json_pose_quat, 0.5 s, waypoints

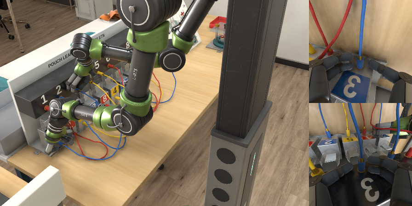R 582 54 204, 28 32 -91, -10 95 30, 30, tips 0 -25 130, 12 23 130, -12 23 130. L 562 209 27, 28 -32 -90, 10 95 -31, 31, tips 0 25 130, 12 -23 130, -12 -23 131. Base. Camera -337 856 971, 45 -68 -58, -84 -53 -2
{"right": {"position": [0.582, 0.054, 0.204], "rotation": [0.145, -0.027, 0.976, 0.159], "gripper": 0.030, "thumb": [0.000, -0.025, 0.130], "index": [0.012, 0.023, 0.130], "middle": [-0.012, 0.023, 0.130]}, "left": {"position": [0.562, 0.209, 0.027], "rotation": [0.147, 0.025, 0.976, -0.161], "gripper": 0.031, "thumb": [0.000, 0.025, 0.130], "index": [0.012, -0.023, 0.130], "middle": [-0.012, -0.023, 0.131]}, "base": [0.000, 0.000, 0.000]}

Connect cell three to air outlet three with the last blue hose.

{"right": {"position": [0.579, 0.054, 0.207], "thumb": [0.000, -0.026, 0.130], "index": [0.012, 0.025, 0.131], "middle": [-0.012, 0.025, 0.131]}, "left": {"position": [0.559, 0.211, 0.031], "rotation": [0.148, 0.025, 0.976, -0.161], "thumb": [0.000, 0.026, 0.129], "index": [0.012, -0.025, 0.131], "middle": [-0.012, -0.025, 0.131]}}
